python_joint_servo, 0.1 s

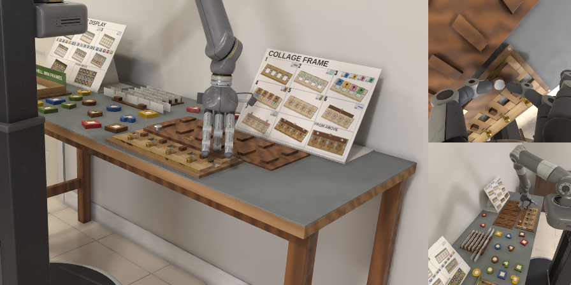R joints 31 69 -38 104 56 36 32, 267 -464 37, -11 -6 -99, -86 -49 12, 27, tips 0 -26 158, 30 122 159, 0 24 160, -30 122 159. Torso joints 923. Base. Camera -1017 -1186 539, 82 47 -32, 51 -86 6
arm.servo_j([0.539, 1.198, -0.659, 1.812, 0.971, 0.634, 0.557])
arm.gripper.move(0.027)
arm.move_thumb(0.000, -0.026, 0.158)
arm.move_index(0.030, 0.122, 0.159)
arm.move_middle(0.000, 0.024, 0.160)
arm.move_ring(-0.030, 0.122, 0.159)
torso.move(0.923)
base.move(0.000, 0.000, 0.000)

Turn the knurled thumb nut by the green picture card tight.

arm.servo_j([0.656, 1.114, -0.511, 1.857, 0.954, 0.448, 0.142])
arm.move_index(0.030, 0.124, 0.157)
arm.move_ring(-0.030, 0.124, 0.157)
